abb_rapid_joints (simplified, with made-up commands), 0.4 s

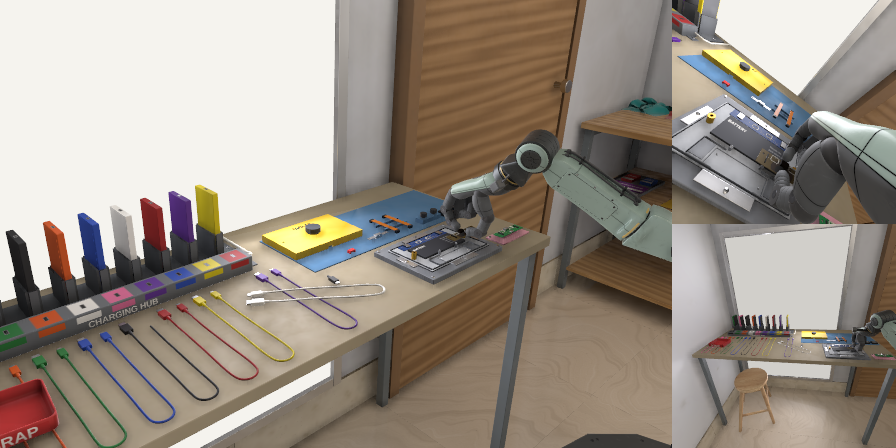R joints 28 -6 126 -15 -81 20, 459 -238 841, 6 -6 -100, 63 -77 8, 8, tips 22 36 129, 24 73 131, 8 54 76, -13 51 68. Torso joints 619. Base. Camera 767 991 1388, -2 -92 -39, -100 1 1
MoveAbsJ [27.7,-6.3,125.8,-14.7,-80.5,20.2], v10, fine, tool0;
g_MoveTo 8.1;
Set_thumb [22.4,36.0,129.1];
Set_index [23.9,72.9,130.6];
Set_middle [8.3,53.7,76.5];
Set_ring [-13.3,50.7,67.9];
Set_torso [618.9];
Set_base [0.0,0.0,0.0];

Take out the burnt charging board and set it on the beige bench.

MoveAbsJ [44.2,-3.5,122.7,-3.8,-77.6,5.1], v300, fine, tool0;
g_MoveTo 0.0;
Set_thumb [23.1,41.8,126.5];
Set_index [24.8,67.1,127.8];
Set_middle [8.2,53.5,76.5];
Set_ring [-13.3,51.0,67.4];
